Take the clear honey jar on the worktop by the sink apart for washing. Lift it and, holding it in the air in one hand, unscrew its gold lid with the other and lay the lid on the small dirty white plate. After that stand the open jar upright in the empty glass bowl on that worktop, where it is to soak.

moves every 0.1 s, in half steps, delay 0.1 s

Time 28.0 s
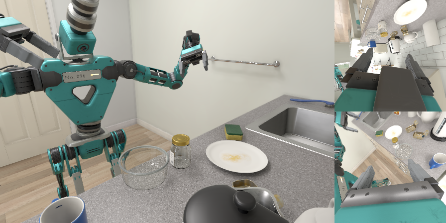C521 R422517391577562515508515401094e332539373 L530539460494558419589467470094e514565545

hold
Le501506493
Le506516480
Le507522473
Le508522466
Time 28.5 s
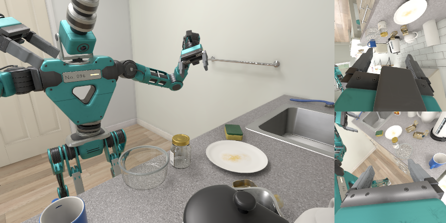C521 R422518391577562515508515401094e332539373 L530539460494558419589467470094e514567543

Le508524463
Le508522460
Le507522456
R503502500500500500494 L499502496503502497490
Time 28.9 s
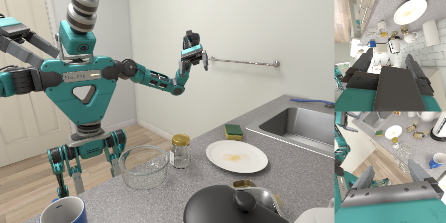C521 R422517391577562515508515401094e333539373 L530539460494558419589467470094e516572535

R508506500497500500500 L496506484506506492500
R518512501494502497500 L490512467511512483500e509466520
R530520504490502496500 L486520446517522472500
R538526504489504494500 L483524435521528467500e521430507
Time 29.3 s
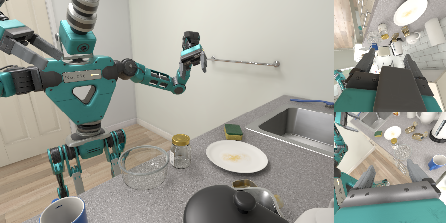C521 R425519391578561513507511401088e333539373 L528541454494564423584461461084e517570534

R542528503489504494500 L484526436521530470500e525448472
R542528503487504496500 L486524441520530472500e525476443
R545530503486504494500 L484524436520532472500e524494414
R552536504483504494500 L480528424524538467500e522484398
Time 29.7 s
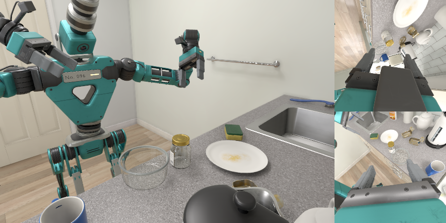C521 R435526392580559505505501400088e337541372 L525547441495577436562452437084e523559528

R559540506480506494500 L476532414528546466500e518466394
R564542504480506494500 L477534412531550466500e511454398
R562542506480506494500 L476532414532552470500e501450397
R562542506480506494500 L474532412531554474500e493442400
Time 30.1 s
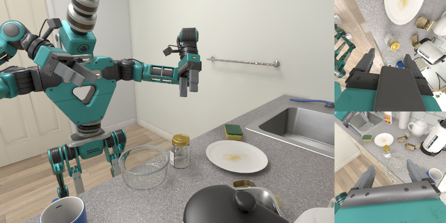C521 R448535393583556493500487401088e346543370 L520554422496590457523459412084e526552505

R562540506480506494500 L474534412531554477500e484442400
R562542506480508494500 L479538414530556482500e471442398
R558540504480508494500 L480542421531556486500e462448400
R552534504483506497500 L483554438530552490500e459474411
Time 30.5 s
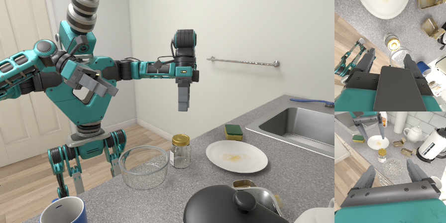C521 R462544395584551480494472404088e358546369 L515561403498598482478482404084e523540483

R541526504486504497500 L487560456525546494500e463496432
R528518503490504499500 L494552480517534497500e479500465
R516510501494502500500 L499532496510520499500e491496489
R507504501 L499514501e499496499
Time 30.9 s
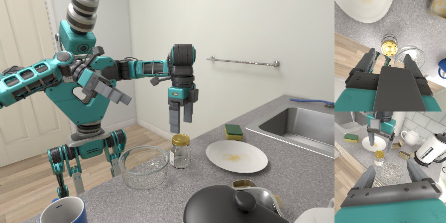C521 R470549395584547473491463407088e367549370 L513572396500600499449499414084e515536468

hold
R499500499
hold
hold
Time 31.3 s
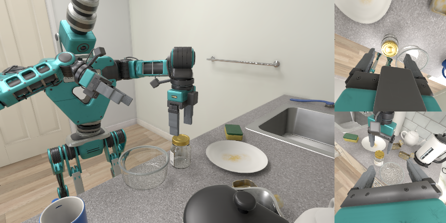C521 R470549395584547473491463408088e368549370 L512573396500600500448500415084e515535467

L500512500
L499526501
L499536501
L497540503
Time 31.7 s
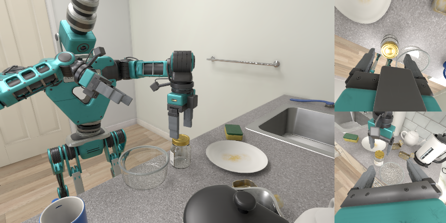C521 R470549395584547473491463408088e368549370 L512577396500600500448500415084e515537468

L499534501
L499524501
L500512500
hold
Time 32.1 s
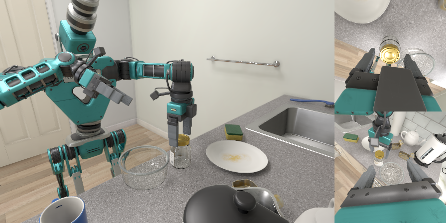C521 R470549395584547473491463408088e368549370 L512584396500600500448500415084e516540469

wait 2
L500500500500500500460
L500500500500500500460
L500500500500500500460
L500500500500500500460
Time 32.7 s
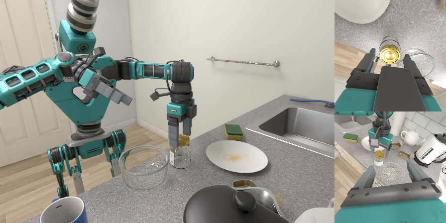C521 R470549395584547473491463408088e368549370 L512584396500600500448500415076e516541469

L500500500500500500460
L500500500500500500460
L500500500500500500490
L500500500500500500490
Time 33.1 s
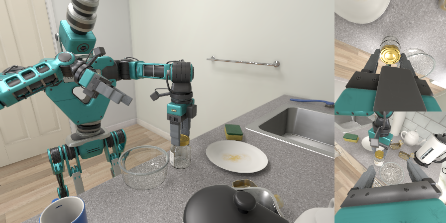C521 R470549395584547473491463408088e368549370 L512584396500600500448500415058e516541469

R503502500 L500492500500500500490
R504502499 L500480500
R508504497 L500460500497506500500
R513508496 L499440499494516500500
R518512496 L499434499490530501500
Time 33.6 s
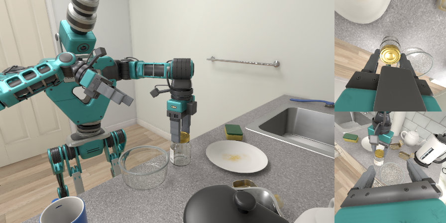C521 R471550395584547473491463408088e369549370 L512580396500600499447499415058e516539469

R524514493 L497444494484544501500
R530516490 L496452493480552500500
R534518489 L491456492477556497500
R535520490 L486458489477556494500
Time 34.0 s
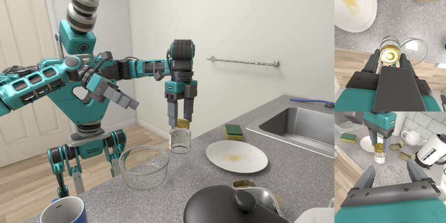C521 R477553393584547473491463408088e372551370 L511567395498599489424491436058e517534472

R533518490 L476462484477554494500
R525514491 L469470480477552492500
R518512493 L465482479477552489500
R516508496 L466492480480546489500
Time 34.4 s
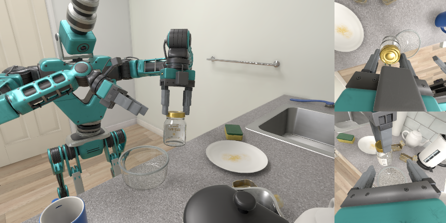C521 R484557391584547473491463408088e376553372 L507559392494596473404487475058e519534475

R511506497 L475496486484534493500
L486498492490520496500
hold
L499500499
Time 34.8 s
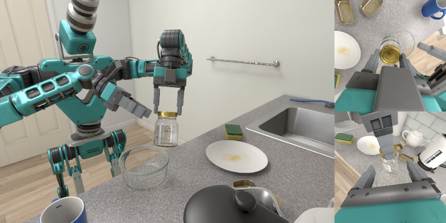C521 R486558390584547473491463408088e378554372 L501558389492593464400492503058e519535475

R500500500
hold
R503500500
R510506496 L499498501
R521512493
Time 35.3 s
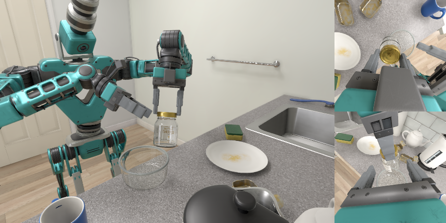C521 R487558390584547473491463408088e378554372 L501558389492593464400492503058e519535475

R538520487
R549526484
R551528483
R544524484
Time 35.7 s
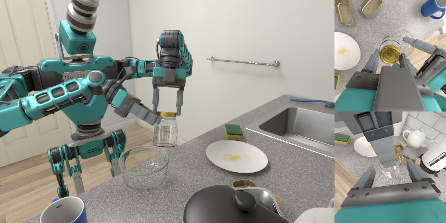C521 R495563387584547473491463408088e383556374 L501558389492593464400492503058e519535475

R531518489
R520512494
hold
R503500500
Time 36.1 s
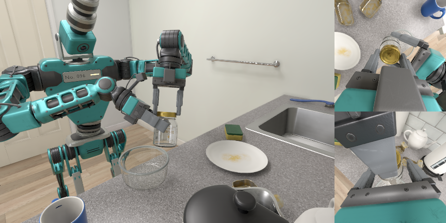C521 R502567385584547473491463408088e387558376 L501558389492593464400492503058e519535475

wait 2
R500500500500500500460
R500500500500500500460
R500500500500500500460
R499500501500500500460
